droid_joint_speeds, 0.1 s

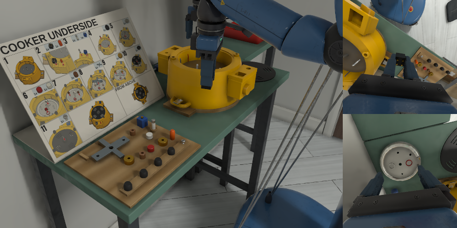R joints 14 22 63 0 -86 -92, 550 -335 74, 0 0 -100, -98 21 0, 94. L joints -21 -11 116 0 -105 30, 345 117 141, 0 0 -100, -16 99 0, 25. Torso joints 785. Base. Camera 88 840 520, 38 -75 -54, -89 -45 0

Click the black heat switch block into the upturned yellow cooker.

[0.00, 0.01, -0.02, 0.00, 0.01, 0.00, 0.00, -0.80, 0.10, 0.09, -0.02, -0.25, 0.18, 1.00, 0.000, 0.000, 0.000, 0.00]
